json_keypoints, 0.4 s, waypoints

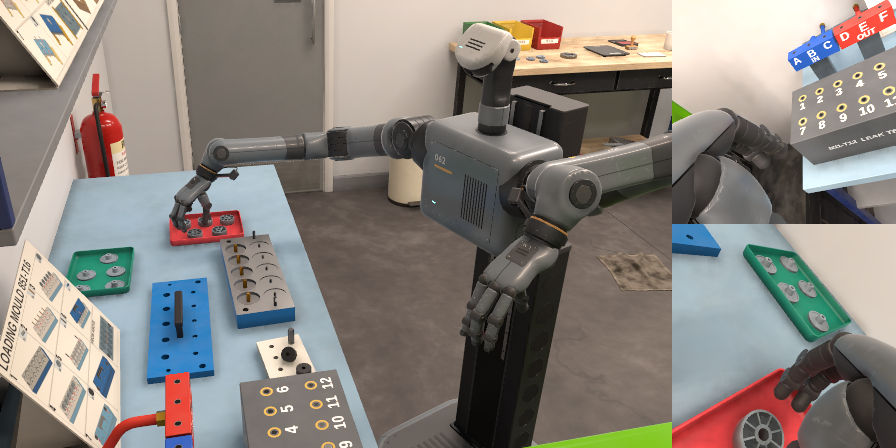R 503 -669 47, 1 0 -100, 100 7 1, 53, tips 17 12 123, 27 82 125, 6 82 124, -13 40 67. L 424 404 330, -1 0 -100, -100 -7 1, 96, tips 17 13 122, 29 -106 123, 6 -107 125, -18 -107 121. Base. Camera 1100 965 928, -49 -74 -46, -83 55 1
{"right": {"points": [501.8, -668.5, 166.5, 466.5, -671.6, 46.2, 539.5, -666.4, 46.9], "thumb": [16.9, 12.3, 123.4], "index": [26.7, 81.7, 124.7], "middle": [5.6, 82.3, 124.4], "ring": [-13.1, 40.3, 66.8]}, "left": {"points": [425.0, 404.2, 450.0, 366.4, 400.0, 330.4, 482.1, 408.4, 329.6], "thumb": [16.9, 12.7, 122.0], "index": [29.1, -106.0, 123.5], "middle": [5.6, -106.9, 124.6], "ring": [-18.0, -107.0, 121.0]}, "base": [0.0, 0.0, 0.000]}

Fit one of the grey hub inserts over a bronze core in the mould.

{"right": {"points": [502.9, -664.4, 149.7, 473.2, -667.3, 29.5, 534.1, -662.1, 29.9], "thumb": [16.9, 17.3, 123.4], "index": [26.5, 74.4, 124.7], "middle": [5.6, 74.9, 124.4], "ring": [-13.2, 40.5, 66.0]}, "left": {"points": [425.0, 404.4, 450.2, 366.4, 400.1, 330.5, 482.1, 408.6, 329.8]}, "base": [0.2, 0.0, 0.000]}
